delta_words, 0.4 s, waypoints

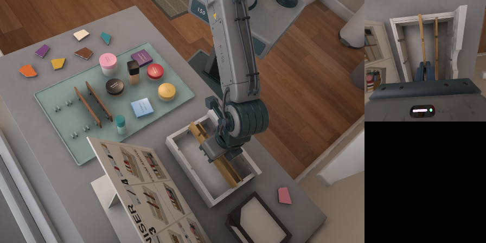R 176 642 240, -3 100 3, 83 1 56, 4. Camera 721, 13 88 46, 99 -14 0

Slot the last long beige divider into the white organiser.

R down 10 away 2 tipnear 2 tipright 1 close 4
